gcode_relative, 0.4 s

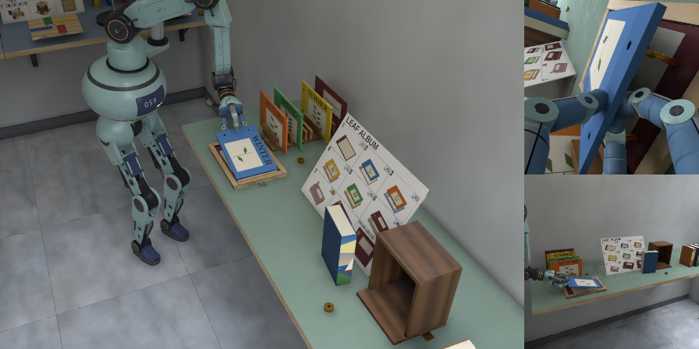R 511 5 66, 75 -57 -34, -22 27 -94, 1, tips 0 -11 145, 7 5 144, -3 6 145. Base. Camera 1644 -1313 1198, -49 63 -61, 79 61 0

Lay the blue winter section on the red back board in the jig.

G91 G1 X0.2 Y0.5 Z-5.3 A1.2 B2.3 C0.1 S34.5
M100 (thumb) 0.0 -0.1 1.3
